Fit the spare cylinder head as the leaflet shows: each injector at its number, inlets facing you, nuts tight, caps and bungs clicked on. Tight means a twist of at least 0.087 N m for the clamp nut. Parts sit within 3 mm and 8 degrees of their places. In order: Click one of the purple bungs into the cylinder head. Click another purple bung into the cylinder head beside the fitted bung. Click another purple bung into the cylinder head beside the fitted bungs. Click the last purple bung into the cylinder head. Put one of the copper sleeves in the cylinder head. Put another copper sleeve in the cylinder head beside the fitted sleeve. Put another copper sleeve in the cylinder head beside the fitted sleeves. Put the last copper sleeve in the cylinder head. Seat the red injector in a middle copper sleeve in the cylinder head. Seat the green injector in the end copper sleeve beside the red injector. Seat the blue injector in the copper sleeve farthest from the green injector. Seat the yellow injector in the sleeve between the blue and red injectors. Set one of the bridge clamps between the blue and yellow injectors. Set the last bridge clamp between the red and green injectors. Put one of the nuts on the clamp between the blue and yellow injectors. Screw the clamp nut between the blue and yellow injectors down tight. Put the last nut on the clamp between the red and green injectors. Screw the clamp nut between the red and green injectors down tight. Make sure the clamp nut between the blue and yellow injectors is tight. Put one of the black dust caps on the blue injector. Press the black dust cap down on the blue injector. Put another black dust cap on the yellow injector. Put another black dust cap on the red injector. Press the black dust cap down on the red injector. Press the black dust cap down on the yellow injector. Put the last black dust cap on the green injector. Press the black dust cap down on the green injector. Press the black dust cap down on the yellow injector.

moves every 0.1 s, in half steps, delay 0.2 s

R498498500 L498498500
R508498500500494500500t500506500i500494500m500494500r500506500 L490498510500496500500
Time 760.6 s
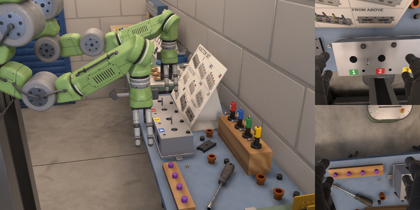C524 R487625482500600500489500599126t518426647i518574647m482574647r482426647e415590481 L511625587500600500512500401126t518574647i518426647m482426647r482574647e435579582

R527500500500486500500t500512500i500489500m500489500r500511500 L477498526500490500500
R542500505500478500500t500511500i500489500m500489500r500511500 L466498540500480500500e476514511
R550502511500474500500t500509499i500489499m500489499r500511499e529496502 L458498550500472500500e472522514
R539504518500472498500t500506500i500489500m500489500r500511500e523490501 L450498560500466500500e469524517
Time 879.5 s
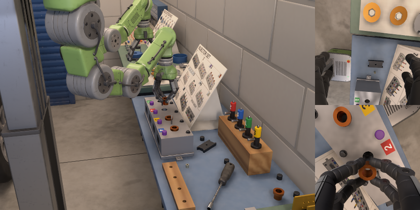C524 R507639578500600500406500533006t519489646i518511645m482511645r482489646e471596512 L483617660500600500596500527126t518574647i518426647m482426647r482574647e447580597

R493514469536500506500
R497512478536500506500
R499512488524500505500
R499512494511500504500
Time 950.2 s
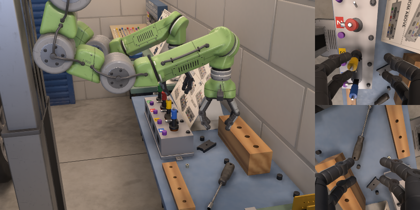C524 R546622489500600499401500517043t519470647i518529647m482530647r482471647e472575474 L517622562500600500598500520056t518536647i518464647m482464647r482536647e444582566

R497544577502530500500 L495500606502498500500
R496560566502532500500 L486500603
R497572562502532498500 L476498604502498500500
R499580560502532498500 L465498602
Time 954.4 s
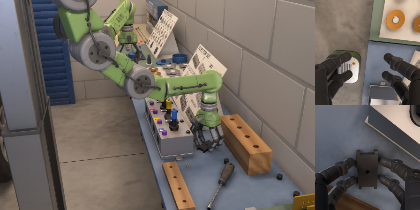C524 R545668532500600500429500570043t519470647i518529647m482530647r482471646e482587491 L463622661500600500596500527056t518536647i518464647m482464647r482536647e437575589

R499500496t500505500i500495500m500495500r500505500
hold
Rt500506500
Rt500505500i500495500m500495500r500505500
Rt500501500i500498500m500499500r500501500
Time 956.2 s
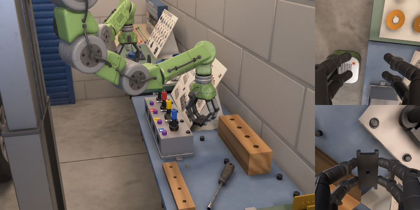C524 R540641539501600501417500555029t519478646i518524646m482523646r482478646e478583492 L463622661500600500596500527056t518536647i518464647m482464647r482536647e438575589

R474406530500472502500
R476414530498470500500
R473424535498472500500
R466434540500474500500
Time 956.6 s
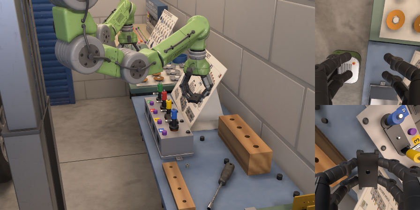C524 R534621546500600501408500538029t519478646i518524646m482523646r482478646e478576496 L463622661500600500596500527056t518536647i518464647m482464647r482536647e438575589

R453452556500476502500
R442472570500478502500e489470535 Le500502502
R437498577500478500500e486484538
R439518575500476500500
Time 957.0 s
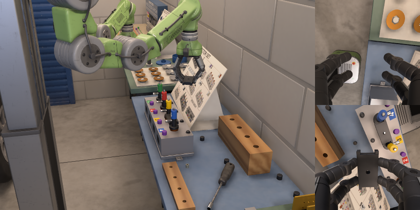C524 R527608555500600500402500519029t519478646i518524646m482523646r482478646e477567501 L463622661500600500596500527056t518536647i518464647m482464647r482536647e438575589

R440536571500472500500
R443546568502472500500
R448552561502474502500
R454548553502478502500
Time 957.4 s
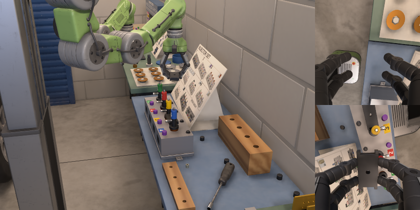C524 R515611572500600499400500501029t519478646i518524646m482523646r482478646e473566509 L463622661500600500596500527056t518536647i518464647m482464647r482536647e438575589

R464536543504482499500
R475526528504488499500
R487512513
R494502501502498500500
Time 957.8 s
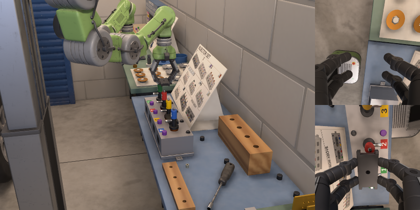C524 R505621584500600499401499484029t519478646i518524646m482523646r482478646e471569516 L463622661500600500596500527056t518536647i518464647m482464647r482536647e438575589

hold
hold
hold
hold
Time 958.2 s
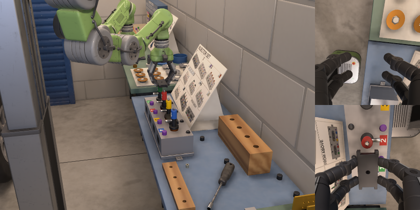C524 R504623586500600500402500481029t519478646i518524646m482523646r482478646e470570517 L463622661500600500596500527056t518536647i518464647m482464647r482536647e438575589

R500504498
R500508498
R499512496
R499512496
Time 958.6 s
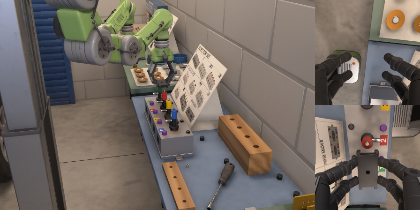C524 R504623586500600500402500481029t519478646i518524646m482523646r482478646e470570517 L463622661500600500596500527056t518536647i518464647m482464647r482536647e438575589

R499514496
R498516498
R498520498
R498526498
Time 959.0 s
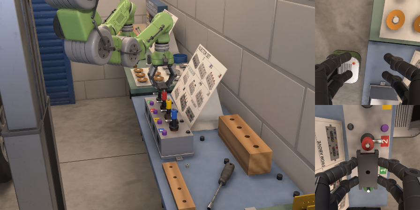C524 R504627586500600500402500482029t519478646i518524646m482523646r482478646e470572517 L463622661500600500596500527056t518536647i518464647m482464647r482536647e438575589

R500530498
R499528496
R497522497
R497518497
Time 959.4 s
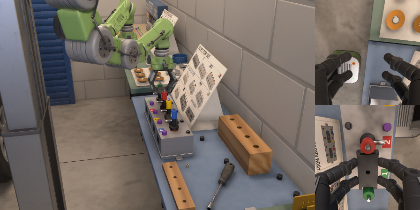C524 R504633586500600500402500481029t519478646i518524646m482523646r482478646e470573517 L463622661500600500596500527056t518536647i518464647m482464647r482536647e438575589

R498514498
R497512497
R500512498
R500514498
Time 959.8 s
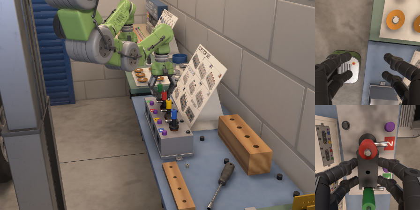C524 R504638586500600500402500482029t519478646i518524646m482523646r482478646e470575516 L463622661500600500596500527056t518536647i518464647m482464647r482536647e438575589

R498514498
R498510498
R497506497
R499502496
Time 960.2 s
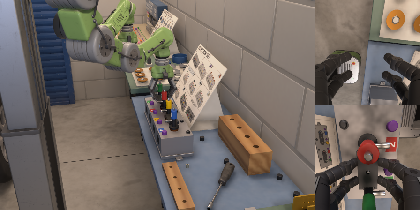C524 R504641586500600500402500482029t519478646i518524646m482523646r482478646e470576516 L463622661500600500596500527056t518536647i518464647m482464647r482536647e438575589

R499500496
hold
hold
R498500498t500512496i500481494m500482494r500517494
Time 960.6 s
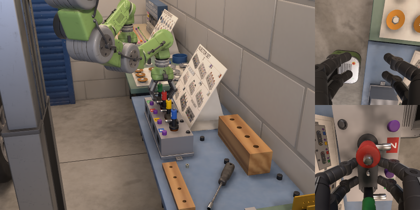C524 R504643586500600500402500482029t519478646i518524646m482523646r482478646e470576516 L463622661500600500596500527056t518536647i518464647m482464647r482536647e438575589

Rt500499500i500499500m500499500r500501500
Ri500501500m500501500r500499500
R499498496t500499500i500502500m500501500r500499500
R499494496t500499500i500502500m500502500r500499500
R498486498t500498500i500502500m500502500r500498500
R498470498500504500500m500502500
R497454497500510500500t500498500
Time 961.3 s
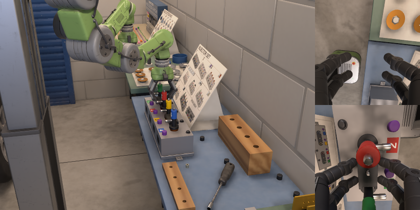C524 R504642586500600500402500482035t519475646i518526646m482526646r482475646e470576516 L463622661500600500596500527056t518536647i518464647m482464647r482536647e438575589

R499432496500518500500t500498500i500501500r500498500
R500420492500524500500m500501500
R505422478500524500500
R508436463498524500500t500499500
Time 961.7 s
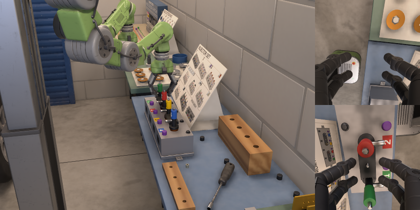C524 R504633586500600500401500489039t519473646i518528646m482528646r482473646e470574516 L463622661500600500596500527056t518536647i518464647m482464647r482536647e438575589

R511460457498526500500
R510482455498530500500r500499500
R513494448498528500500
R517498439498526500500
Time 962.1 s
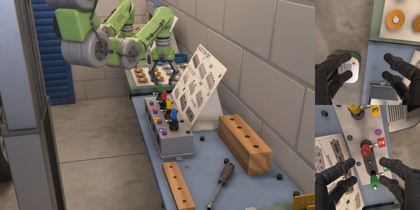C524 R506619579500600501400500510040t519472646i518528646m482528646r482472646e470573511 L463622661500600500596500527056t518536647i518464647m482464647r482536647e438575589

R520500422498528500500
R524500405498532500500
R528500395500536500500
R529500393500536500500
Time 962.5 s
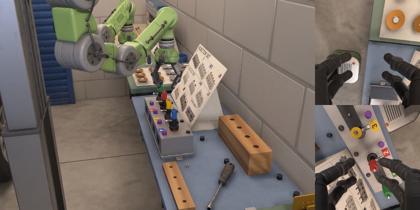C524 R509619567500600501404500528040t519472646i518528646m482528646r482471646e469575503 L463622661500600500596500527056t518536647i518464647m482464647r482536647e438575589

R529500393498536500500
R528500395498536500500
R528500395498538500500e483498451 Le500502500
R529500393498538500500
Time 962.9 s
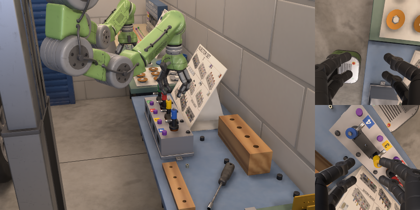C524 R515619545500600501414500552040t519472646i518528646m482528646r482471646e466579490 L463622660500600500596500527056t518536647i518464647m482464647r482536647e438575590

R529500393498536500500
R528502393496536501500
R526502404498534500500
R522504415498532500500
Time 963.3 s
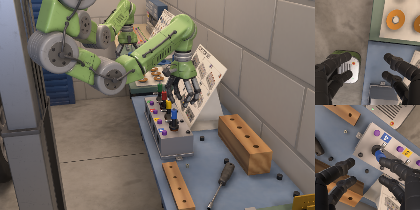C524 R522619520500600501434499575040t519471646i518528646m482528646r482471646e461579478 L463622661500600500596500527056t518536647i518464647m482464647r482536647e438575590

R519512428498532500500
R516524441498532500500 Le500492498
R509552459498530498500e490520490
R505580474498530498500e486528491
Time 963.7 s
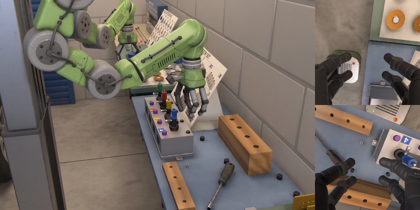C524 R527620505500600501452499588040t519471646i518528646m482528646r482471646e460580475 L463622660500600500596500527056t518536647i518464647m482464647r482536647e438575590

R501600485500532500500
R501604494500536500500
R500600498500534498500
R498592500500530498500
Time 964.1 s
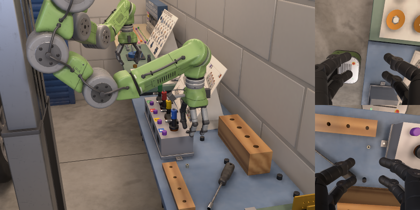C524 R528636499499600500473500596041t519471646i518528646m482528646r482471646e458587473 L463622661500600500596500527056t518536647i518464647m482464647r482536647e438575590

R496574501502526498500
R496550499502518498500
R498526498502508498500
hold
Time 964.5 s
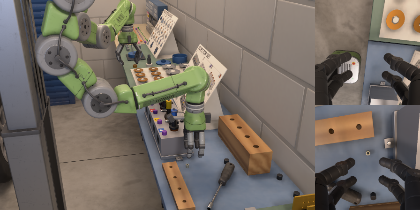C524 R529655499499600500496500600041t519471646i518528646m482528646r482471646e457593473 L463622661500600500596500527056t518536647i518464647m482464647r482536647e438575590

hold
hold
R500516498t499505500i500495500m500495500r500505500
R498534498t499510500i500489500m500489500r500510500
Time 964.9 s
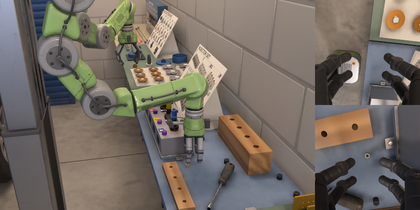C524 R528658499500600500499500600041t519471646i518528646m482528646r482471646e456594472 L463622661500600500596500527056t518536647i518464647m482464647r482536647e438575590

R498540498500502500500t500511500i500488500m500489500r500511500
R498534498t500511500i500488500m500489500r500511500
R498524498t500510500i500493500m500490500r500511500
R498518498t500507497i500489496m500489496r500510496
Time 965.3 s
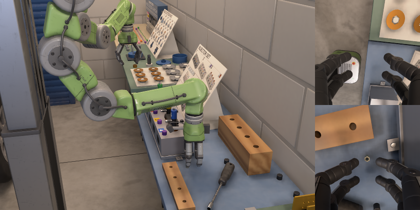C524 R528664499500600500500500600024t518480646i518520647m482520646r482479646e456595473 L463622661500600500596500527056t518536647i518464647m482464647r482536647e438575590

R500510498t500501500i500498500m500499500r500501500
Rt500499500m500500501r500501500
Rt500510497i500487495m500488495r500512496
R497502497t500521490i500472485m500471484r500529484
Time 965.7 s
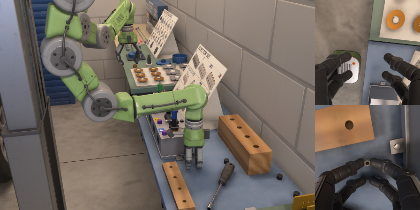C524 R528668499500600500500500600007t518488645i518512645m482509644r482490644e457596473 L463622661500600500596500527056t518536647i518464647m482464647r482536647e438575590

Rt500528484i500463475m500464475r500536476
Rt500524486i500466478m500472481r500528481
Rt500521488i500469481m500474484r500526484
R498500498t500519490i500471484m500477487r500523487
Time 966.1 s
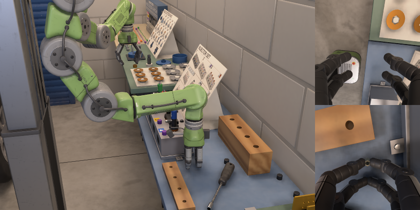C524 R528668499500600500500500600003t518491645i518510645m482505643r482495643e457596473 L463622661500600500596500527056t518536647i518464647m482464647r482536647e438575590

Rt500518491i500473485m500478488r500522488
Rt500517491i500474486m500479488r500520488
Rt500516492i500475487m500480489r500520489
Ri500476488m500482490r500518490
Rt500515493i500477488
Ri500478489m500483491r500517491
Rt500514493
Ri500479490m500484492r500516492
Rt500514494r500515492
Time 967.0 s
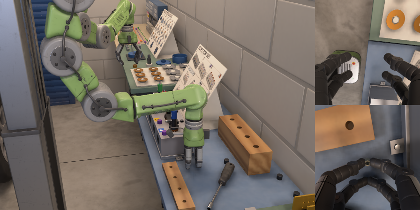C524 R528668499500600500500500600004t518490645i518511645m482505644r482494644e456596473 L463622661500600500596500527056t518536647i518464647m482464647r482536647e438575590

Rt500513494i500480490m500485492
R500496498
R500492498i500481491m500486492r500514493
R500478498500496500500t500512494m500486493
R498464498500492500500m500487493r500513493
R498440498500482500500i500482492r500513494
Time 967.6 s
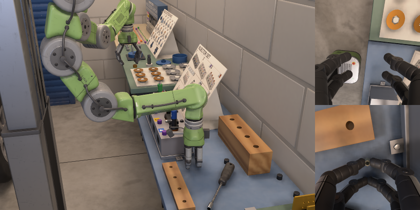C524 R528667499500600500500500600004t518490645i518511645m482505644r482494644e456596473 L463622661500600500596500527056t518536647i518464647m482464647r482536647e438575590

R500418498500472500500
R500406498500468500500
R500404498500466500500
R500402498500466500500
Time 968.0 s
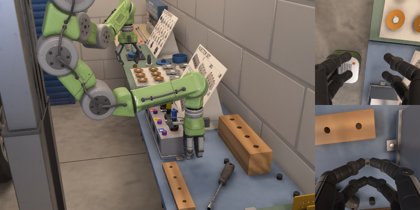C524 R528655499500600500488500599004t518490645i518511646m482505644r482494644e456594472 L463622661500600500596500527056t518536647i518464647m482464647r482536647e438575590

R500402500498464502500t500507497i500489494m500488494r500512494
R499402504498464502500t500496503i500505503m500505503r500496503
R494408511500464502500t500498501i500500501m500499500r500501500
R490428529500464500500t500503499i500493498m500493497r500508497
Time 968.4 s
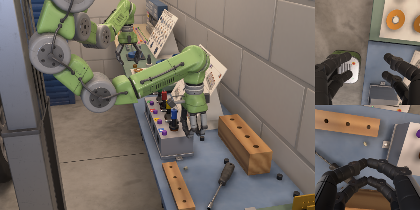C524 R528635499501600500463500593000t518494644i518505644m482505644r482494644e457587473 L463622661500600500596500527056t518536647i518464647m482464647r482536647e438575590

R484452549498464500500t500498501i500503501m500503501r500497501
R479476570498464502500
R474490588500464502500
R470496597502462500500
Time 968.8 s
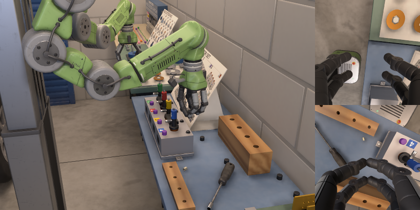C524 R527619505501600500440500580000t518492645i518506645m482506645r482493645e459580475 L463622660500600500596500527056t518536647i518464647m482464647r482536647e438575590

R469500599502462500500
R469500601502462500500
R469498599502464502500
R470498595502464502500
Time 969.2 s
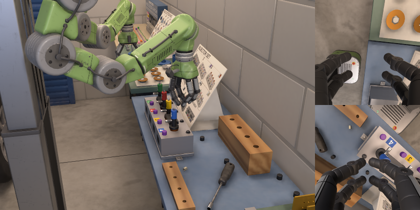C524 R521618526500600499421501561004t518490646i518510646m482510646r482490646e462578481 L463622661500600500596500527056t518536647i518464647m482464647r482536647e438575590

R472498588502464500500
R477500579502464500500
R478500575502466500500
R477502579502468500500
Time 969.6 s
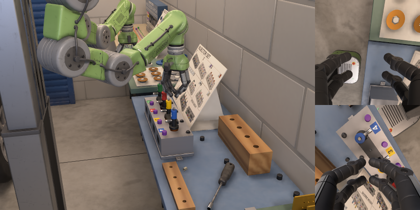C524 R515618546500600499407500537004t518490646i518510646m482510646r482490646e466577491 L463622661500600500596500527056t518536647i518464647m482464647r482536647e438575590

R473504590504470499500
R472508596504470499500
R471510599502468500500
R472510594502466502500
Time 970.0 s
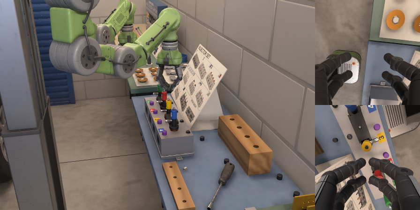C524 R510619564500600499401500514004t518490646i518510646m482510646r482490646e469574502 L463622661500600500596500527056t518536647i518464647m482464647r482536647e438575589

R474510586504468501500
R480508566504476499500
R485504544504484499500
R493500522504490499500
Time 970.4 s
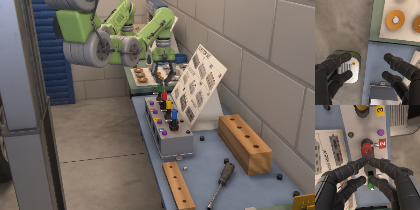C524 R504622587499600499401499488004t518490646i518510646m482510646r482490646e471569519 L463622661500600500596500527056t518536647i518464647m482464647r482536647e438575589

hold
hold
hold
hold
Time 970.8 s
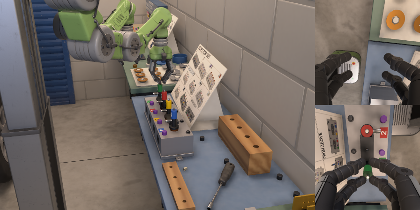C524 R503623591500600500402500482004t518490646i518510646m482510646r482490646e471568521 L463622661500600500596500527056t518536647i518464647m482464647r482536647e438575589

hold
R503498479t500494500i500506500m500506500r500494500 L507508492500484500500t500494500i500506500m500506500r500494500
R511494457t500488500i500512500m500512500r500489500e500506471 L517514484500470500500t500489500i500511500m500511500r500489500
R520492432t500484500i500516500m500517500r500484500e498512455 L522516479502464500500t500491498i500512498m500512498r500488498
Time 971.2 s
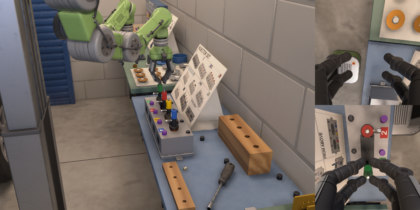C524 R503622591500600500402500482004t518490646i518510646m482510646r482490646e471568521 L463622661500600500596500528056t518535647i518464647m482464647r482536647e438575589

R524490415t500482500i500518500m500519500r500482500e498514445 L522516479502464500500t500498500i500501500m500501500r500499500
R527492402t500485500i500516500m500517500r500483500 L522520479500464500500t500498500i500502500m500502500r500498500
R530488397m500511500 L522518481500462500500t500490497i500514496m500514496r500486496
R530490397 L520520481500462500500t500498500i500502500m500502500r500498500
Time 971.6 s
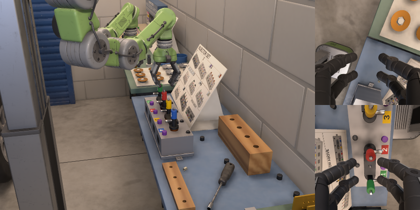C524 R507621576500600501402500482040t518471647i518527646m482528646r482473647e470572511 L468626657500600500585500552038t518527646i518473646m482473646r482527646e438578587

R530490397 L521520483500462500500t500494499i500509498m500509498r500491498
R530490397 L523518483502462498500t500505502i500494502m500494502r500506502
R532490395 L522518481502464498500
R532494395 L522518479500464500500
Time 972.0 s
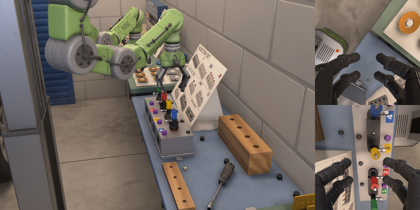C524 R514619554500600501402500482055t518465646i518535646m482536646r482464646e468574496 L473631653500600500567500574025t518521646i518480645m482481645r482519645e439581586

R532496395 L520518481500462500500
R532498395 L522518481500462500500
R532500395 L523518483500464500500
R532500395 L523518483500464500500
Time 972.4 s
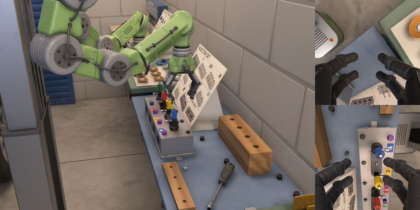C524 R521617533500600501402500482055t518464646i518535646m482536646r482464646e465575485 L478635650500600500544500590034t518525647i518476646m482476646r482524646e440585584

R532500395 L520518481500462498500
R530502395e490490475 L522518481502462498500
R532502395e495490479 L522518481502462500500
R532504395e500490482 L522518481500464500500
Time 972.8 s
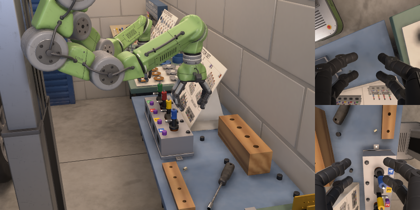C524 R529617508500600501402500482055t518464646i518535646m482536646r482464646e461573476 L484640646500600500515500599034t518525647i518475646m482476646r482524646e441588583

R532506395 L520518481500464500500
R532508395 L523518483500462500500
R532510395 L522520481500462498500
R530510395 L522518481500462498500
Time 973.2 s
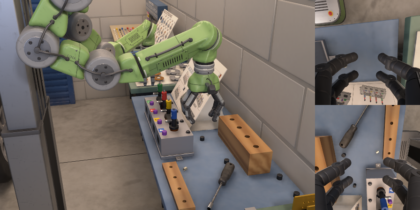C524 R535618489499600501402500482055t518464646i518535646m482536646r482464646e461572473 L488643642499600500491500600034t518525647i518475646m482476646r482524646e441590582

R530508397 L521518483500464500500
R529508401 L520518481500464500500
R527508408 L520520481502462500500
R521506428 L523518483502462498500
